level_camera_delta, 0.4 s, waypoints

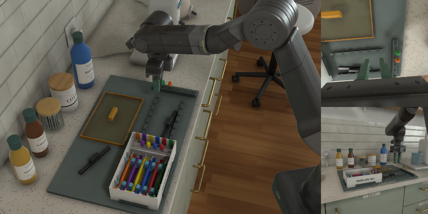R -6 908 1022, 1 100 1, 26 -1 96, 24. Base. Camera 1007, 0 70 71, 100 0 0

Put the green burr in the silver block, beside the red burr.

R516520570499500501500 B500500500
